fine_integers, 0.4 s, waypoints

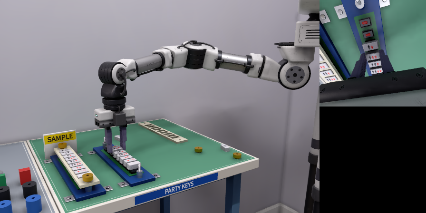R 707 444 865, -1 0 -100, -58 -81 0, 32. Base. Camera 239 1177 1186, 39 -89 -22, -92 -40 -1
70730,44385,86542,29912,-9598,-146,3193,0,0,0

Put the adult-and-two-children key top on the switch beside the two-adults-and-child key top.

70750,44402,85944,29912,-9589,-138,2449,0,-18,1
